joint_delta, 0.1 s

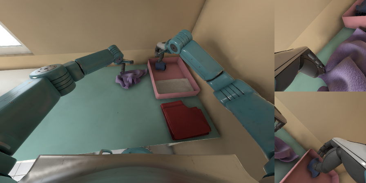R joints 67 25 -50 86 31 -70 35, 665 -135 973, 21 4 -98, 96 17 21, 33, tips 15 23 124, 21 72 125, 4 71 125. L joints 80 13 -83 55 47 -59 53, 676 104 854, -5 0 -100, -100 -4 5, 0, tips 13 -34 125, 17 -50 125, 5 -49 127. Torso joints 288. Base. Head 0 55. Camera 147 0 1333, 57 0 -82, 0 -100 0

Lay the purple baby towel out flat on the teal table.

R500500500500500500500501t500500500i500500500m500500500 L494552507553502495496500t504477492i502513494m500510495 B500500500
